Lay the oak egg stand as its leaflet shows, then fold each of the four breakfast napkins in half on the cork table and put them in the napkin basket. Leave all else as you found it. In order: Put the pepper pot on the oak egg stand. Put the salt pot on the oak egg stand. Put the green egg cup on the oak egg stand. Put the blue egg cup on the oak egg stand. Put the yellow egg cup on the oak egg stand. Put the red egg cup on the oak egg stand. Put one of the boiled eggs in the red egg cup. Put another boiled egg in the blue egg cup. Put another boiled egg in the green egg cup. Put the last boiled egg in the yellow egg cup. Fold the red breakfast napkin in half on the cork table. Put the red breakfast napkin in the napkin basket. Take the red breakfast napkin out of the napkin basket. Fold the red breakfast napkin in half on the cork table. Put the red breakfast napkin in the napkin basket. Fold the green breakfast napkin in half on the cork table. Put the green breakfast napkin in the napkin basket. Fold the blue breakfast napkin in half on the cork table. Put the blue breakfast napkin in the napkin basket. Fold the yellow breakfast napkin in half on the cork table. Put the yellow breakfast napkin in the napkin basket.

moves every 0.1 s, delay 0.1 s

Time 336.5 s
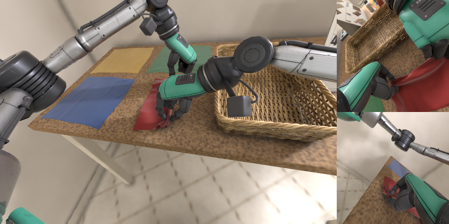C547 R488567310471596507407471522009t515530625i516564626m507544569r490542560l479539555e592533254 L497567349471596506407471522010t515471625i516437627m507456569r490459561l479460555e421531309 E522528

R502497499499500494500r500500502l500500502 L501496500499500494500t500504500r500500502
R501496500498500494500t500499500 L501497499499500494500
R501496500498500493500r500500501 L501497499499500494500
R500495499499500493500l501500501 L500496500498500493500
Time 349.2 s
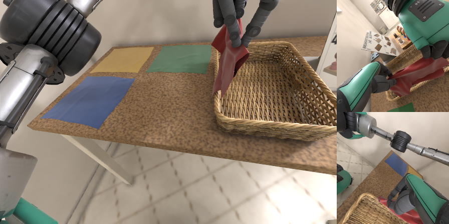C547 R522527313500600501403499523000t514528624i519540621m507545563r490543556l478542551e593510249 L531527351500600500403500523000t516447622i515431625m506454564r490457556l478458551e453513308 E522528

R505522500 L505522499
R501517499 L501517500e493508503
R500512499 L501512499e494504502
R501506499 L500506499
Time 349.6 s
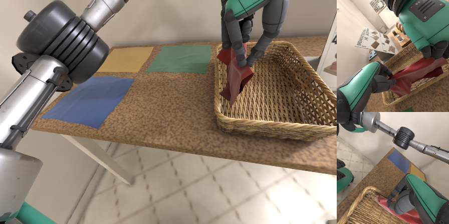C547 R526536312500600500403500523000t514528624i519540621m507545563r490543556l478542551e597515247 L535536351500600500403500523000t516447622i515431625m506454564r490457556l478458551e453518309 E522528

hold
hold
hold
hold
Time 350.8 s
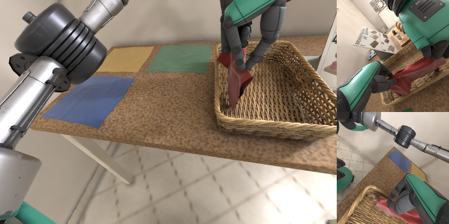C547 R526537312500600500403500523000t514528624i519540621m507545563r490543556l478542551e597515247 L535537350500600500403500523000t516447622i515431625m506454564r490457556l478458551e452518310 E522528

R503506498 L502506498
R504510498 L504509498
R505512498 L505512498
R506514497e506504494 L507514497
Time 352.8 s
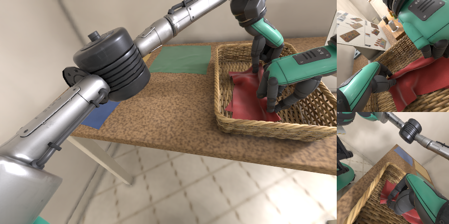C547 R547564306488599503403488523000t514528624i519540621m507545563r490543556l478542551e611532228 L556564344488599503403487523000t516447622i515431625m506454564r490457556l478458551e472527305 E522528

R505504499 L505504499500500501500
L503501499
hold
L500499500
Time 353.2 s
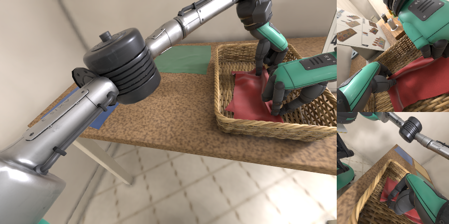C547 R550566306486599504404486523000t514528624i519540621m507545563r490543556l478542551e612534226 L559566344486599503404486523000t516447622i515431625m506454564r490457556l478458551e476527303 E522528

hold
R500500499
R500499499 L499499500
R497495500 L497495501
R493490501499500499500 L494490501500500499500
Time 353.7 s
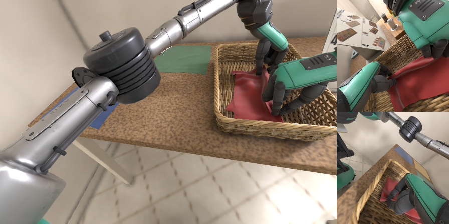C547 R550566306486599503404486523000t514528624i519540621m507545563r490543556l478542551e612534226 L558566344486599503404486523000t516447622i515431625m506454564r490457556l478458551e475527303 E522528

R490485502499500498500 L490485502500500498500
R487481503500500497500 L486481502499500497500
R484477504500500497500e494485513 L484477503499500497500
R483474504499500496500 L483474503499500497500e480490506
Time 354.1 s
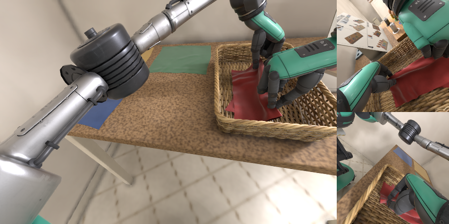C547 R545559307489599503403489522000t514528624i519540621m507545563r490543556l478542551e611531230 L554559345490599503403489523000t516447622i515431625m506454564r490457556l478458551e470526305 E522528

R483473503499500496500 L483473504499500497500
R482472503500500497500 L482472504499500496500
R483473503500500498500 L483473503499500497500
R484473504499500498500 L484473503499500498500
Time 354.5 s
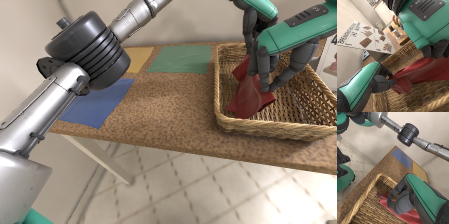C547 R538547308494600502403494523000t514528624i519540621m507545563r490543556l478542551e607523236 L547547347495600502403495523000t516447622i515431625m506454564r490457556l478458551e462522308 E522528

R485472504499500498500 L485472503499500498500
R484472503500500498500 L484472503
R483472503500500498500e486480511 L483472503500500498500
R482473503500500498500 L483473503500500498500
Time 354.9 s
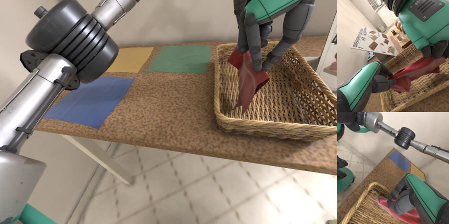C547 R531535310497600501403497523000t514528624i519540621m507545563r490543556l478542551e601517242 L540535348497600501403497523000t516447622i515431625m506454564r490457556l478458551e458517308 E522528

R479477504500500498500 L479477504499500499500
R476482505 L476482505499500499500
R473488506 L472488506e480495502
R470493507 L470493506
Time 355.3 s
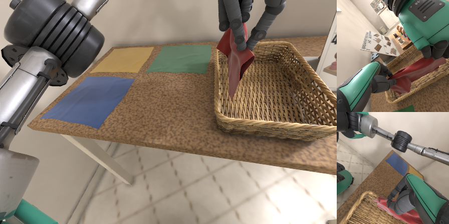C547 R522526312500600500403500522000t514528624i519540621m507545563r490543556l478542551e594510248 L531526350500600500403500523000t516447622i515431625m506454564r490457556l478458551e453514309 E522528

R469497507 L469496507
R469500506e481493512 L469500506
R472506506 L471506506
R476513505 L476513505
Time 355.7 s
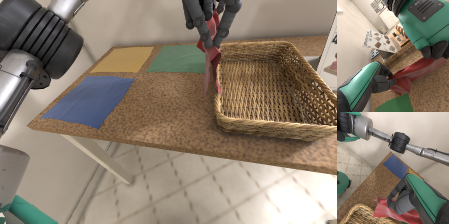C547 R508526315500600500403500522000t514528624i519540621m507545563r490543556l478542551e585507254 L517525353500600500403500523000t516447622i515431625m506454564r490457556l478458551e443514310 E522528

R485522503 L486522503
R495528501 L495528501
R502527499 L501527500
R503522499e507507498 L503522499e493509500
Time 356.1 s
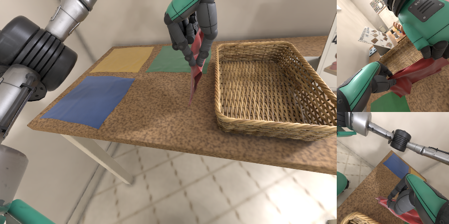C547 R503536316500600500403500522000t514528624i519540621m507545563r490543556l478542551e583510257 L512536355500600500403500523000t516447622i515431625m506454564r490457556l478458551e436520310 E522528

R502516499 L502516499
R501511498 L501511499
R501507499 L501507499
hold
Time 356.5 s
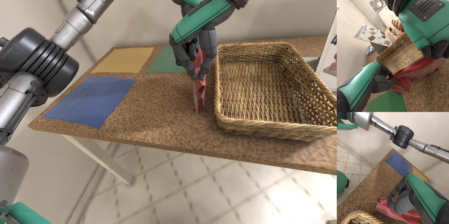C547 R504543316499600500403499522000t514528624i519540621m507545563r490543556l478542551e586514256 L513543355500600500403500523000t516447622i515431625m506454564r490457556l478458551e434524311 E522528

hold
hold
hold
hold
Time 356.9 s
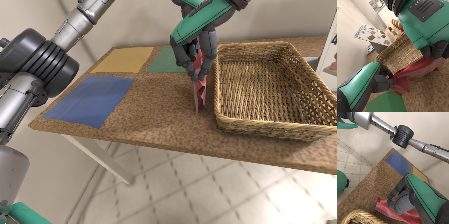C547 R504543316499600500403499523000t514528624i519540621m507545563r490543556l478542551e586514256 L513543354500600500403500523000t516447622i515431625m506454564r490457556l478458551e433524311 E522528

hold
hold
R502502499 L502502499
R504505498 L504506499
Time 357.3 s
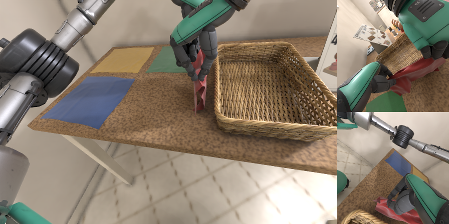C547 R504543316499600500403499523000t514528624i519540621m507545563r490543556l478542551e586514256 L513543354500600500403500523000t516447622i515431625m506454564r490457556l478458551e433524311 E522528

R507509498 L507509499
R509511497 L509511498
R512511496 L512511497
R515510496 L515510497
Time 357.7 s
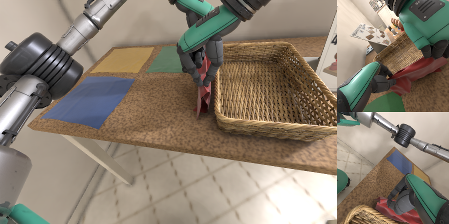C547 R507547315499600500403499523000t514528624i519540621m507545563r490543556l478542551e589516255 L517547354500600500403500523000t516447622i515431625m506454564r490457556l478458551e434526311 E522528

R518508496 L517508497
R519506495 L519506496
R519504495e512501489 L520504495
R519503495 L520503495
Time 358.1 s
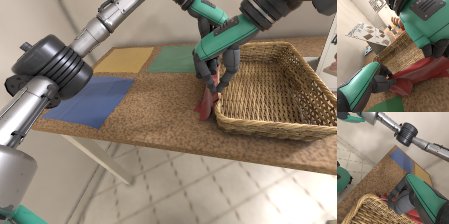C547 R515551313499600500403499523000t514528624i519540621m507545563r490543556l478542551e594519251 L524550352500600500403500523000t516447622i515431625m506454564r490457556l478458551e439528311 E522528

R519503495 L519503495501500501500
R520504495500500501500 L519504495501500502500
R520503495500500502500 L520503495
R520503496500500502500 L520503495501500501500
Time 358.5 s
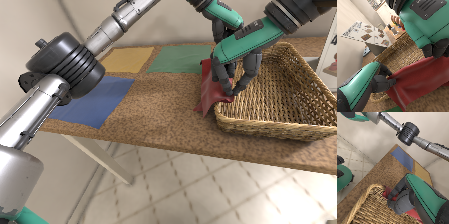C547 R524552311498600501403498523000t514528624i519540621m507545563r490543556l478542551e599521246 L533552350498600500403498523000t516447622i515431625m506454564r490457556l478458551e446527311 E522528

R519505496500500502500 L519505495501500502500e517495499
R519506495500500502500 L519506496501500502500
R519508495500500502500e511505486 L519507496501500502500
R518508496500500502500 L519508495501500502500
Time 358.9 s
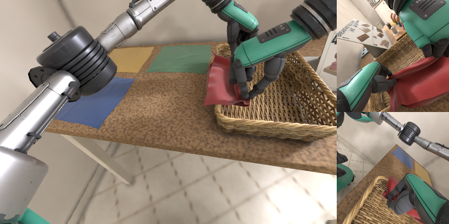C547 R532554309495600501403495523000t514528624i519540621m507545563r490543556l478542551e604524240 L541554348495600501403495523000t516447622i515431625m506454564r490457556l478458551e453526310 E522528

R518508496500500502500 L518508495501500502500
R517508495500500502500 L517508496501500502500
R517510495501500502500 L517510496501500502500
R517511496501500503500 L517511496500500502500
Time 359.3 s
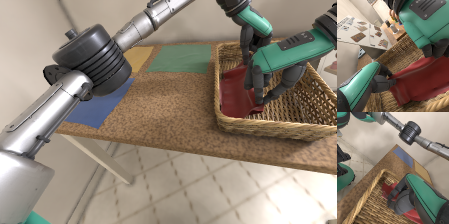C547 R540558307492600502403492523000t514528624i519540621m507545563r490543556l478542551e608527234 L549558346492600502403491523000t516447622i515431625m506454564r490457556l478458551e461526309 E522528

R517511496 L517511496500500502500
R516511496500500502500 L517511496501500502500
R514510496500500502500 L514510496501500502500
R512508497501500502500 L512508497501500502500
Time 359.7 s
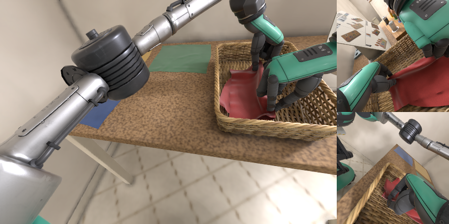C547 R547563306488599503403488523000t514528624i519540621m507545563r490543556l478542551e611531229 L556563344488599503403488523000t516447622i515431625m506454564r490457556l478458551e470526305 E522528

R509506498 L509506498
R506504498 L506504499e508495495
R503502499 L503502499e504495497
Le502497499
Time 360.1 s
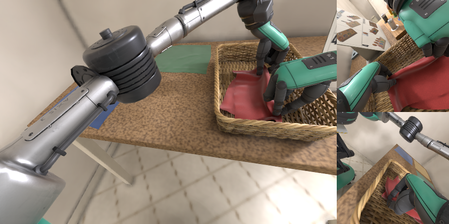C547 R550566305487599503404486523000t514528624i519540621m507545563r490543556l478542551e612533226 L559566344487599503404486523000t516447622i515431625m506454564r490457556l478458551e476527303 E522528

L500500499500500501500
hold
hold
R500499500500500501500
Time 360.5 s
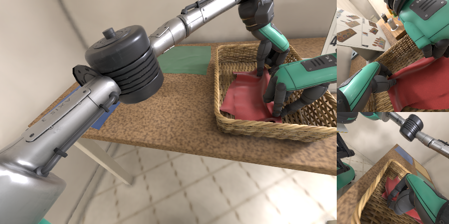C547 R550567305487599503404487523000t514528624i519540621m507545563r490543556l478542551e612533226 L560567344486599503404486523000t516447622i515431625m506454564r490457556l478458551e477526302 E522528

L499499500
R500500500500500500500
L499499500
hold
hold
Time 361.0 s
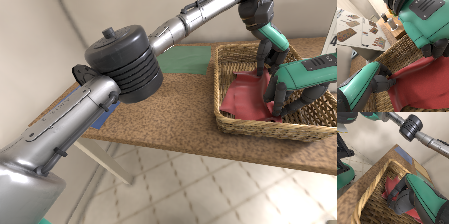C547 R551567306486599503404486523000t514528624i519540621m507545563r490543556l478542551e613533226 L560567344486599503404486523000t516447622i515431625m506454564r490457556l478458551e477526302 E522528

L500499500
hold
R498497500 L498497500
R495493500500500499500 L495493501500500499500
